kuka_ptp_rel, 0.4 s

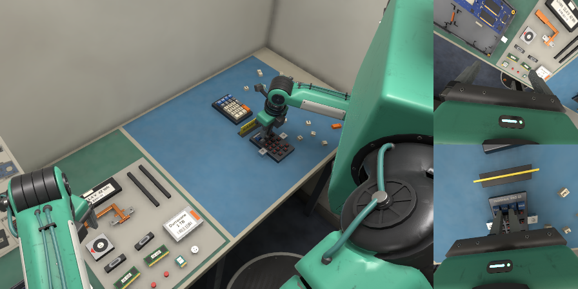R joints -23 20 3 116 17 -88 30, 329 -365 48, 8 -4 -100, -41 -91 0, 14. L joints 46 50 -52 103 64 -97 42, 560 310 257, 0 0 -100, 0 -100 0, 110. Torso joints 871. Base. Camera 214 486 943, 21 -62 -76, -92 -39 6

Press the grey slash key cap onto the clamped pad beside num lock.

R: PTP_REL {A1 -0.21, A2 -0.14, A3 -0.05, A4 -0.29, A5 -0.19, A6 0.88, A7 -0.07}
R: GRIP(25.6)
L: PTP_REL {A1 0.00, A2 0.00, A3 0.00, A4 -0.07, A5 0.01, A6 0.02, A7 -0.06}
